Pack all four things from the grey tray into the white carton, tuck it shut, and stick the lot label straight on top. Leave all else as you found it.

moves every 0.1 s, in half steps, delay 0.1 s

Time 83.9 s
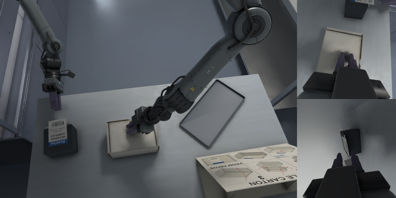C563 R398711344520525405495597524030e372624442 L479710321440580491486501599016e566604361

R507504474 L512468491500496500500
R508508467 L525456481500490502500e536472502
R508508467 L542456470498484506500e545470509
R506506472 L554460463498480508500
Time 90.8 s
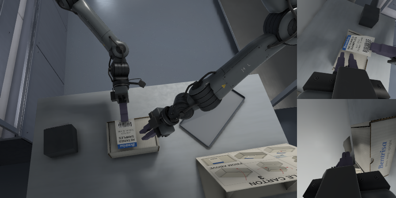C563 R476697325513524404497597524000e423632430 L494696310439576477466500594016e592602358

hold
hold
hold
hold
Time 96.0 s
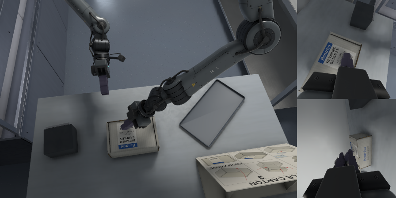C563 R454692354514524404496597524016e400623452 L474707323439576477465500594000e577613360

L499518512
L498520502
L498514500
L500508500
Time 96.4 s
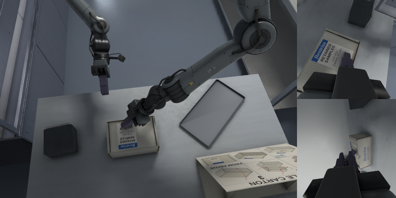C563 R454692354514524404496597524016e400623452 L473710325438575477465500594000e576615362

hold
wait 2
R500500500500500500540 L502500500500500500540e502494492
R500500500500500500540 L504490500500500500540e508492492
R500500500500500500540 L508472504500500498540
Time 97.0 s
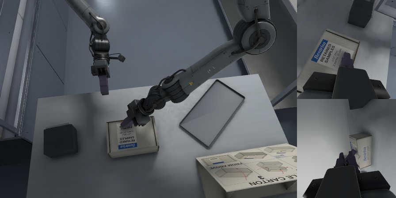C563 R454692354514524404496597524016e400623452 L473710325438575477465500594000e576615362

R500500500500500500540 L516458505500500498540
R500500500500500500540 L533450512500500500540
R502500500500500500540 L549446519500500502540
R502500502500500500537 L564444526502500500540
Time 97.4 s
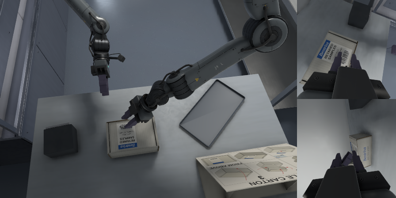C563 R454692353514524404496597524043e400623452 L477702327439575477465501594038e583611362

L570444528502500500528
L570446526
L564452526e565450520
L547464519
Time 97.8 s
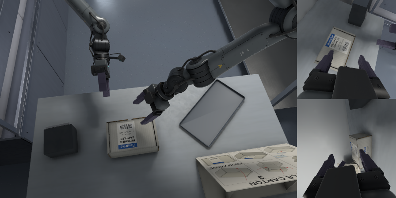C563 R454692354514524404496597524080e400623452 L492689332439576477465500594081e600602366

L529476512
L512488505
L504498502
hold
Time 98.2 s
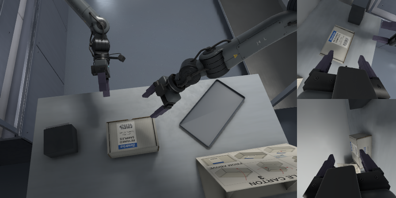C563 R454692354514524404496597524080e400623452 L500683336439576477465500594081e608595369

hold
hold
hold
hold
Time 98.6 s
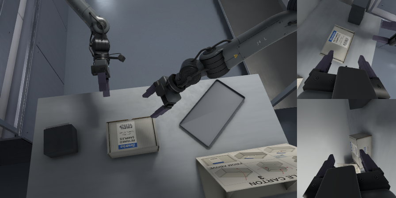C563 R454692354514524404496597524080e400623452 L500684336438576477465500594081e608595369

hold
hold
hold
hold
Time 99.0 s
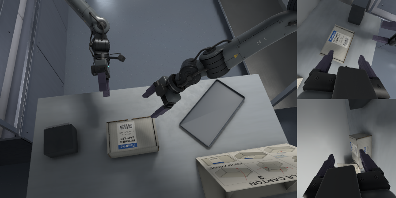C563 R454692354514524404496597524080e400623452 L500684336438576477465500594081e608595369

done
